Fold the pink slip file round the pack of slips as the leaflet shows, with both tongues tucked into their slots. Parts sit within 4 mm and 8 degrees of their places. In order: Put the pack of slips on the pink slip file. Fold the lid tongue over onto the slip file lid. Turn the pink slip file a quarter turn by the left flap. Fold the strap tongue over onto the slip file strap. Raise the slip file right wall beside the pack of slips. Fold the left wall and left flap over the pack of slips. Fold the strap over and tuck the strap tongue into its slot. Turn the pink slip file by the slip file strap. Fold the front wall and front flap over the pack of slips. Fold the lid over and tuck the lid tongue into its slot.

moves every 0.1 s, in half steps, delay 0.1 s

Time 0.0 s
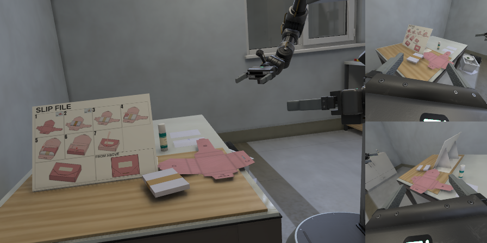C513 R564540585432520430428498570110e642488675 L564536427427512567568516571110e650468391

hold
B505500505
B517500519
B532501537
R490502498 L495504498 B546502554
B555503563
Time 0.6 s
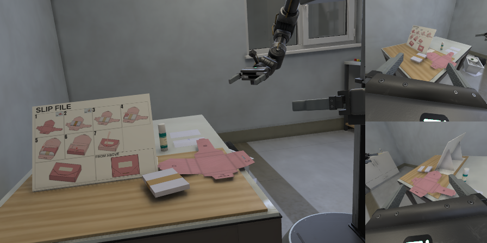C513 R554540579436519425424498564110e629488674 L565535421422511562563516576110e651468390

B558504567
B554503562
B546502552
B532501535
B516501519
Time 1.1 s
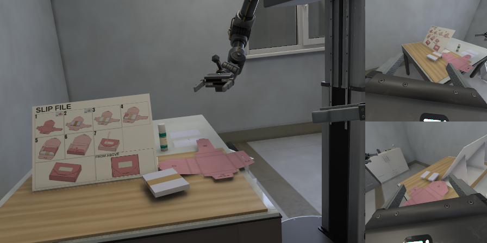C513 R519540553454520413412498547110e572488662 L564536401411512544546516587110e656468391

L503496503
R507498506 L504496505
hold
hold
hold
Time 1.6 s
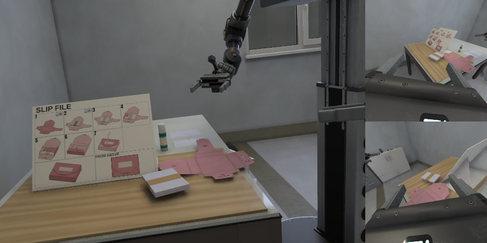C513 R518540552456519413411498545110e564488660 L565535400410512543544516588110e657468391

R497502499 L497502499
R503508501e500510500 L503508501e500510500
R503522501e500522500 L503522501e500522500
R502536499e500536500 L501536502e500536500
R497548499e501546497 L497548499e499548503
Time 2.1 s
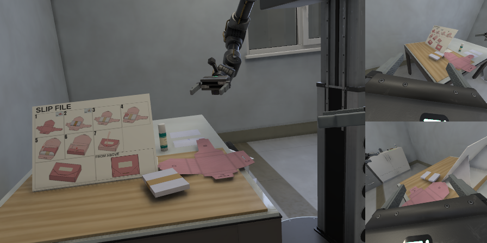C513 R517543551456520413411498545110e564490660 L564539400410512543544516588110e657470391

R497556499e501550497 L499556498e498554505
R500554500e501548497 L500554500e497552503
R503544501e500544500 L501544502e500544500
R501540502e501542502 L500540500e502542499
R500542500e501542502 L500542500e500542500
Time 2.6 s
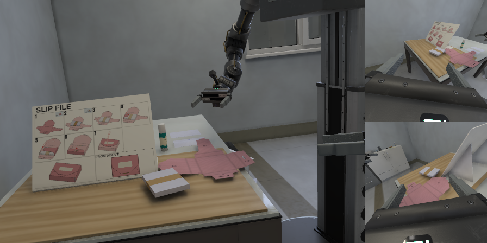C513 R517556551456520413411498545110e565501659 L564551400410512543544516588110e656483392

R500546500e500544500 L500544500e500544500
R500544500e500544500 L500544500e500544500
R500542500e500544500 L500544500e500544500
R500542500e500544500 L500542500e499542498
R500544500e500544500 L500542500e499542498
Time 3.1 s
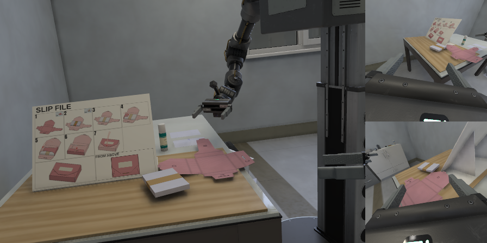C513 R517567551456520413411498545110e565512659 L564563400410512543544516588110e656494392

R500544500e500544500 L500544500e500544500
R500546500e500544500 L500546500e500546500
R500540500e499542503 L500540500e502542499
R500532500e498538505 L500530500e504532494
R500520500e498526505 L500520500e502522495
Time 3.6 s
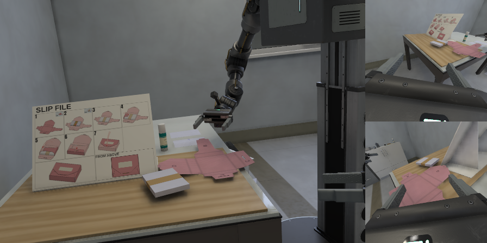C513 R517578551456520413411498545110e565524659 L564573400410512543544516588110e656505391

L500508500
hold
hold
hold
R501492482514496498478 L476500519492504491500
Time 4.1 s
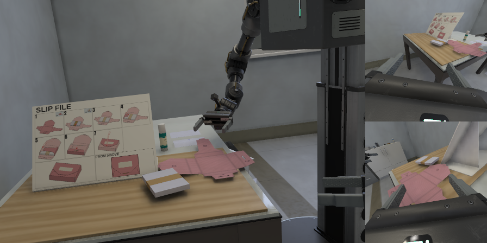C513 R517579551456520413411498545110e564527660 L564575400410512543544516588110e657507391

R502484464529492496500 L451500539483506481500
R501480443537490495500 L428498555479510477500
R505488432539488494500 L421500563478510475500
R508490424537486495500 L418498567478510475500
R508494422537486495500 L419498568478512475500
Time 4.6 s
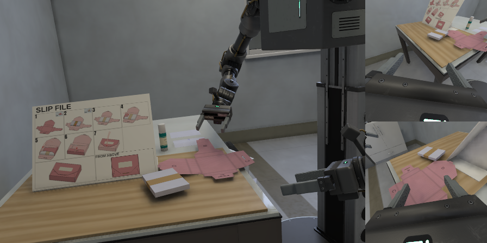C513 R518576539463543418407491537088e557527657 L550575411416532545552521583110e649501384

R508498422537486495500 L419500568478512475500
R505500421536486493500 L416498567478514475500
R506502423536484493500 L419500564480514474500
R506504423536482493500 L418500567481514476500
R506506423536482493500 L418500567481514476500
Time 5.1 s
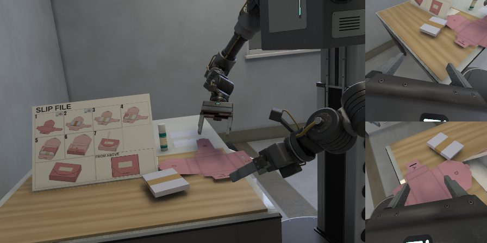C513 R520576517477570433403486519088e531532630 L527575430432558545567523571110e629508383

R505510426535484491500 L418502567481514476500
R507514425537482490500 L418502567480514474500
R507518427536482488500 L420504568480514474500
R507524427536482488500 L420504568482516475500
R510530432534482487500 L422506567482516475500
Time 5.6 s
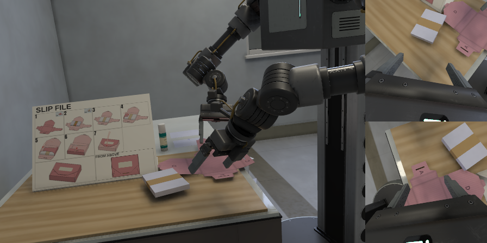C513 R521579500490587451401490502088e513526598 L509575445450576541578519560110e603516389

R512536442534480487500e479450363 L422508567482516475500
R509540457532480488500e483440381 L422510567482516475500
R502536471521488493500e489452420 L423516569482516475500
R503528481e500482461 L425520568484516474500
R501516493 L436528563484516474500
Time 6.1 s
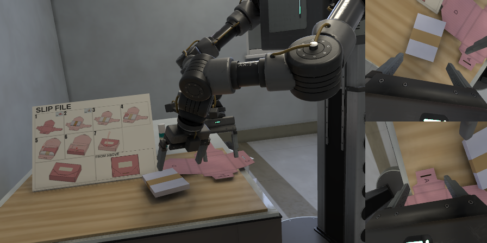C513 R522589488503596473401500487088e508514566 L487580464476591534589507544110e558512414

R502506499 L446532556485516476500
L462534538489510485500e425462594
L477530523e459480557
L490520507
hold
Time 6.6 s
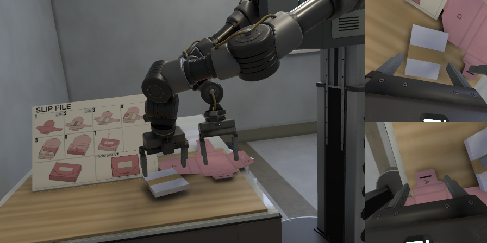C513 R522589488504596473401500487088e508514566 L478586473489595529593499537110e541505433

hold
hold
hold
hold
hold
R502520495 L500518504
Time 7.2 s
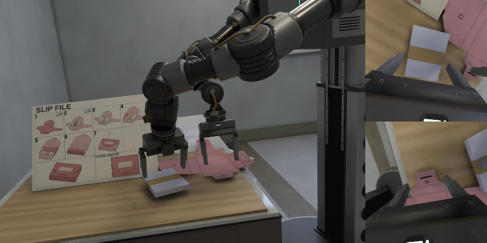C513 R522589488503596473401500487088e508514566 L478587473489595529593500537110e541505434

R501540488 L497532508
R503550486 L496536511
R501546487 L495530509
R502538490 L499530507
R501526493 L500528509
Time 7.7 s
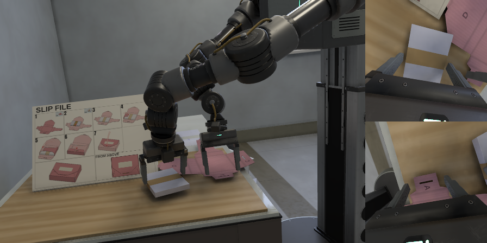C513 R523598485504596473401500487088e512518563 L477593475489595529593500537110e540507439

L499516507
R500504500 L499506503
hold
hold
R500500500500500500471 L500500500500500500486
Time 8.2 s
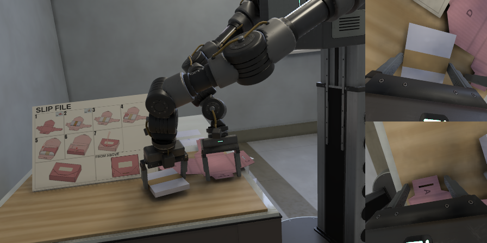C513 R523602484503596473401500487088e513519562 L477597476489595529593500537110e540508442

hold
hold
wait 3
R500498500500500500494
hold
hold
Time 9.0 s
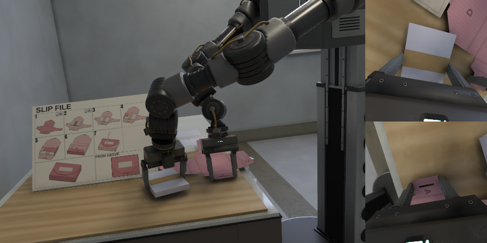C513 R523602484504596473401500487064e513519562 L477597476489595529593500537104e540508442

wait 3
L499486498
L501474493
R493500499500506500500 L503472481500494500500
R484500498500516500500 L510480467499486498500
R475500498500526500500 L513484455497482499500
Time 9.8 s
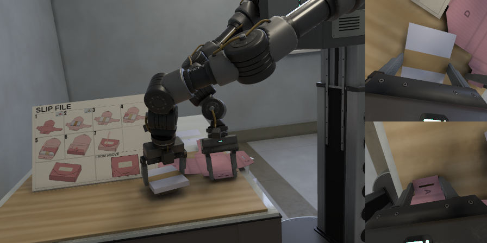C513 R522602484503596473401500490064e513519562 L477593474488595528592500540104e541507436

R467500499500534500500 L518484451497482497500
R461500502500536500500 L524484450498482496500
R460500504500538500500 L527482451499482498500
R461500506498538501500 L533484455499482498500
R462500508499538503500 L536486458499482498500
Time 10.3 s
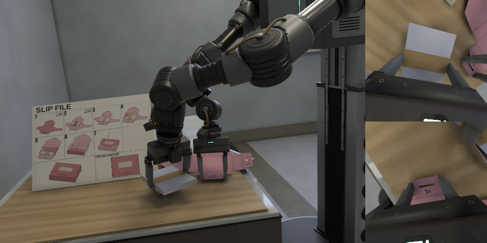C513 R513602484495596473402501520064e513520563 L483589461485596524584499554104e549508423

R464498512500538500500 L542486462499482498500
R464500513500538500500 L544486466497482499500
R465500515500536500500 L548488470497482499500
R466500517500536500500 L551488476499482498500
R467498519500538500500 L553488481499482498500e542500457
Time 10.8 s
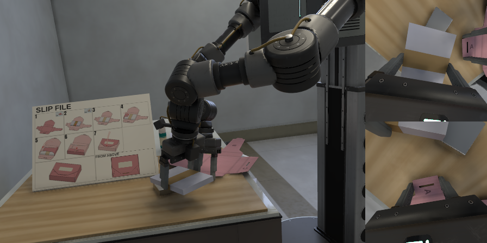C513 R504602487486596476414500550064e514521566 L494586452483597519574500567104e560511410

R468500521501538502500 L555490487499482498500e538490457
R470500522501538502500 L557492495500482500500e534486459
R470500522500538500500 L557492501500482500500e533492466
R473500523500538500500 L554494509500482500500e526494474
R475500522500538500500 L554494514499482498500e519492479
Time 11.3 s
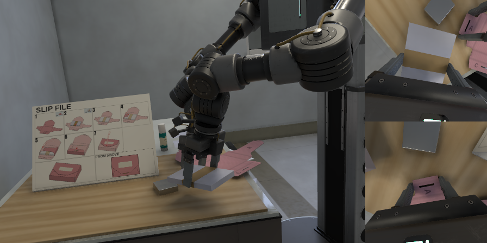C513 R497602492480596481433500574064e514522567 L506584450480597516563500577104e567509402

R479500522500538500500 L553496521499482498500e514496487
R481498521500536500500 L547496527500482500500e508496492
R484500522500536500500 L546498535500482500500e499496498
R484500524500538500500 L541498539500482500500e490500507
R490500526500538500500 L534500544500482500500e480500515
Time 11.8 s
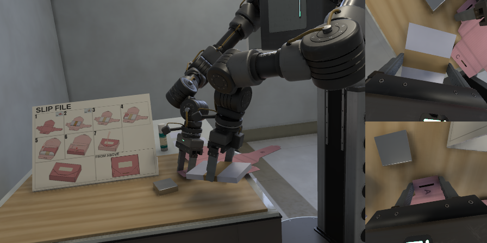C513 R491602498475596488460501592064e515524568 L519583455478597512550500587104e570508399

R492500527501536502500 L530502548500482500500e471496519
R497500523501530502500 L527502552498482501500e460494528
R500500520502524499500 L523502553498482501500e454492533
L518502556501482502500e450490540
R500500504500504500520 L512504553500482500500e448490545
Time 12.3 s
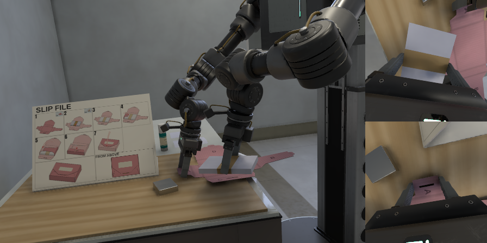C513 R490602504473596496487500599064e517527569 L526584467476597508535501594104e563507405

R500500500 L511506556500482500500e443490555
R501496502 L507504556501482502500e444488562
R507476501 L505506557501482502500e444488566
R514454503497500499460 L501506556501482502500e445486570
R519446514485498496460 L498508555499482503500e446484576
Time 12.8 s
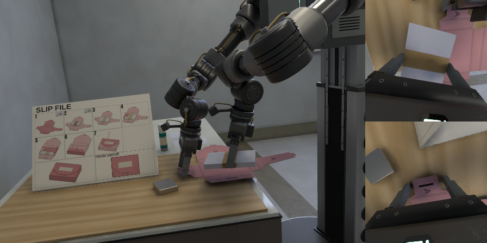C513 R490600505473596497489500599084e518527569 L529586481473596505520501598104e549505418

R522448534474496490460e484506588 L498508555499482503500e449484579
R527458562466496487460e474498636 L496508556501482502500e456486578
R535466581463496486460e473486667 L493510558501482502500e461484580
R545478592463494486466e495486683 L492512556501482502500e466486582
R547482593462494484500 L492512552501484502500e473486582
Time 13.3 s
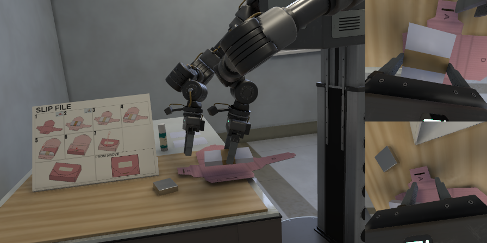C513 R497588517481594472488526596035e514526601 L528589497471596500502501600104e536500442

R548486595462494484500 L493514549502482504500e481498572
R546490596462494484500 L492514543502484504500e488500562
R545494592462492484500 L495514533501490502500e491498550
R545498594462492484500 L494510522e495494537
R545502594462494484500 L498506510e497496519
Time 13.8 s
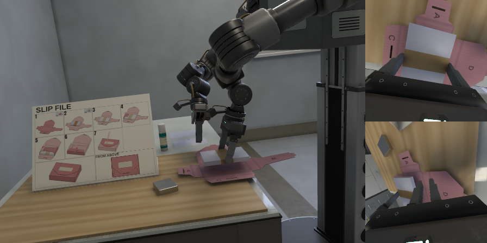C513 R508585538493584447488552584017e527526635 L526592507470595497490500599104e533500455

R543508593462494484500
R539518583462494484500 L502500499
R533526571465494485500
R522532549476496491500
R512534527
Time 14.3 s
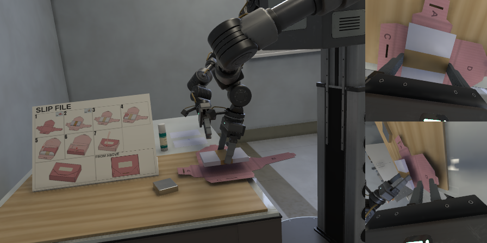C513 R518589559507564423493577563017e545518659 L526593508470595497490500599104e533499457

R505522511
R504510505
hold
hold
hold
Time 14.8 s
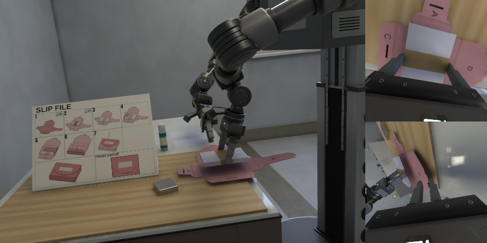C513 R520593563508560421494580560017e547518660 L526593508470595497490500599104e533499457

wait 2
R501500497 L499518498
L499534498
R501500497 L501536497
L499524498
L500516500
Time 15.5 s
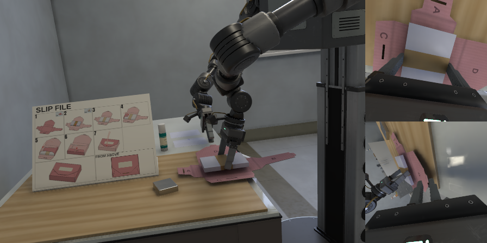C513 R520593562508560421494580560017e547519660 L526599508470595497490500599104e534503457

L500512500
L502508499
L502502499
R499500498
hold
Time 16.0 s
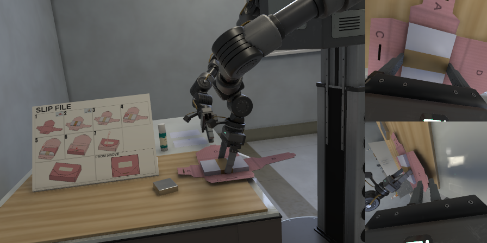C513 R520593562508560421494580560017e547519660 L526601508469595497490500599104e535505456

hold
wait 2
R503510488 L500500500498500501500
R507522475
R505522472
R503514481
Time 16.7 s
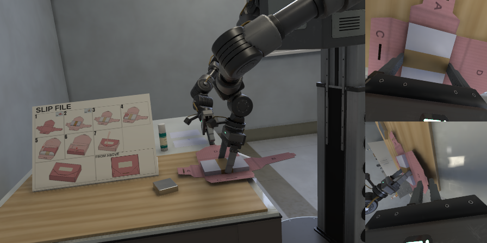C513 R521596559509560421494580560017e547521658 L526601508469595497490500599104e535505457

R500506491
hold
hold
R500500500500500500490
hold
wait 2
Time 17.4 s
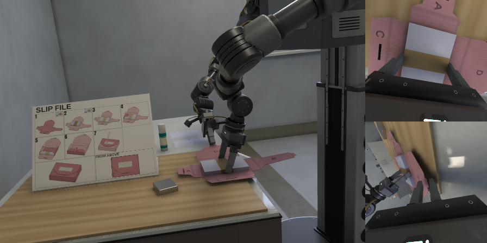C513 R521597557508560421494580560016e547523656 L526601508469595497490500599104e535505457

R502498499
R502498499500500500497
hold
R500500500500500500506
R500500500503500501500
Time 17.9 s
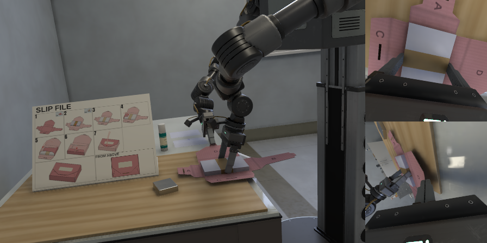C513 R521597557508560421494580560000e547523656 L526601508469595497490500599104e535505457

R501500497514500503500
R501498497528500503500
R501496497537500504500
R499498498538500503497
R501500497538500503500
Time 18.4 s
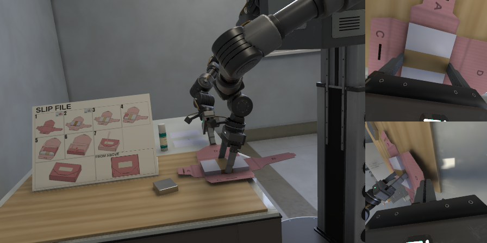C513 R521597557507572431493569572003e544522655 L526601508469595497490500599104e535505457

R500500496537500504500
R500500496537498504505
R499498498539498505500
R501500497539500505500
R500500496537500504500
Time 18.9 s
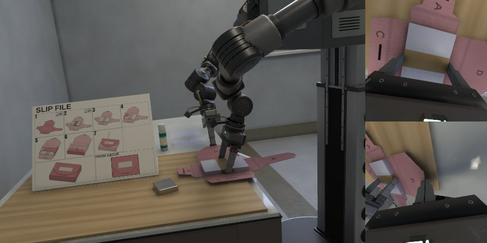C513 R521597557505591458491542590004e533524645 L526601508469595497490500599104e535505457

R500500496537500504497e433498411
R500498496538500503500e422486401
R500500496538500503500e415470391
R500500496537498504511e411448386
R498498496525498502500e432448419
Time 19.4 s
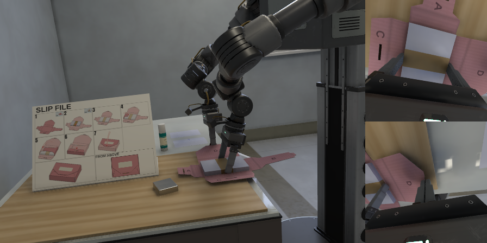C513 R521597556501599489490511599000e516522623 L526601508469595497490500599104e535505457

R500494496
R503498492e482484479
R503500488e488488481
R501512488e492492486
R502522495e498498495
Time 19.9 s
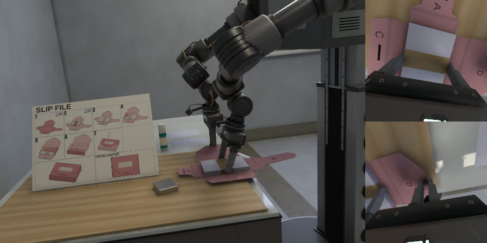C513 R521596555500600500489500599012e506514611 L526601508469595497490500599104e535505457

R502524495e498500496
R499522498e498500496
R500516496e497498493
R499510494e494494492 L500500500500500500500
R501506493e493492490
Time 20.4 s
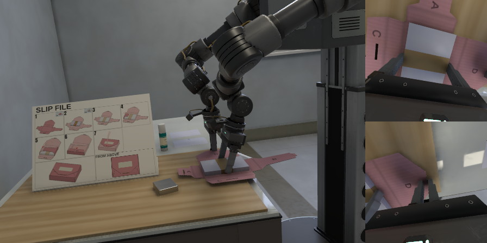C513 R521602554500600500489500599012e506514609 L526601508469595497490500599104e535505457

R501506493e494492492 L500502500500500500510
Re496496495
R501504497
hold
R500502500 L499496498
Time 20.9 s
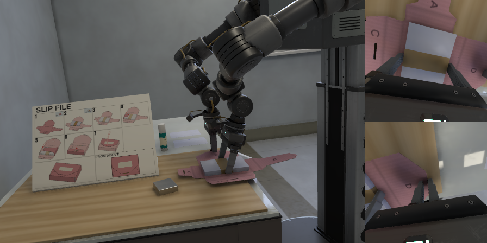C513 R521602553500600500489500599012e504512607 L526601508469595497490500599110e535505457

R501492506e493484503 L499476498
R498478510e482468504 L499454498503500501500
R490458498500500504500e473454488 L501438493513498501500
R482446475499500507540e465442461 L506436478526498500460
R469442444500500509540e459426426 L510444448535498500460
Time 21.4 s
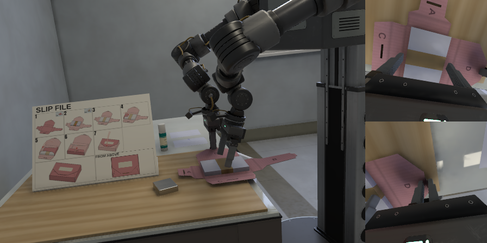C513 R520598554499600500489500599012e501507607 L526594507469595500489497599110e533500453

R457450421500500509540e466434412 L515456419537500499460
R448460407500500509540e480454410 L517470403537498499460
R448470405500500509540e492472416 L519482400537498499460
R448478405500500509540e500480415 L520492402537500499460
R448486405500500509540e505486417 L519496400537500499460
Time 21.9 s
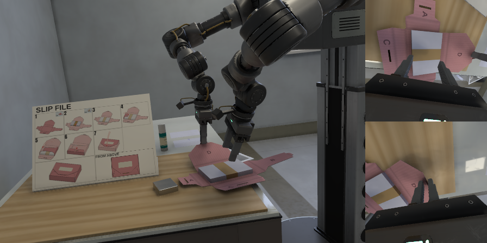C513 R509587535491600499489500599012e494493587 L529584489470591527487468594057e550495410

R444494402498500510540e511490415 L518502396539500498500
R445504404498500510540 L518506396538500497500
R449514413498500510540 L517506405538500497500
R456522425498500510500 L516506417537500495500
R471530449499500507500 L514504437537500495500
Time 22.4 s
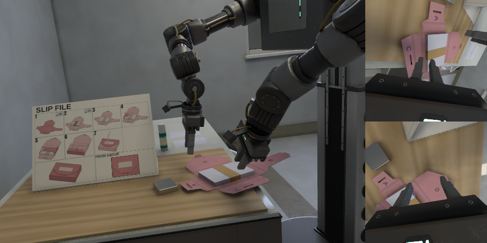C513 R496586512484599498489500599076e497491566 L534584464472579554486441579017e583493384

R483532470 L511502456533502495500
R493524490 L506500478521502497500
R497510497 L501500493508500499500
L498500501502500499500
L501498502
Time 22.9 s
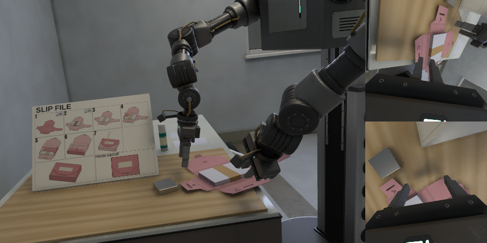C513 R491592504481598498489500599088e501495559 L536584454475566571484425564017e592493381

hold
L500500500
hold
hold
hold
R510490522502490495460 L497494514486494497540
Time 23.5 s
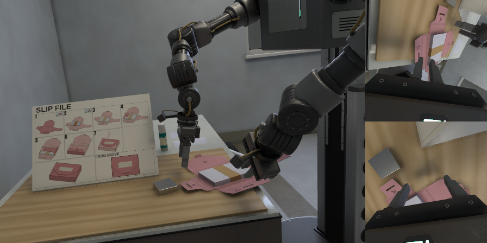C513 R491592504481598498489500599088e501495559 L536584454475566571484425564017e592493381

R519482544504480489460 L494490531472490497540e473482503
R527480567505474487460 L489488549463488496540
R532486578505476487460 L488494558463488496540
R534494583505476487460 L487496560463488496540
R534500583504474485500 L489500559465488496540
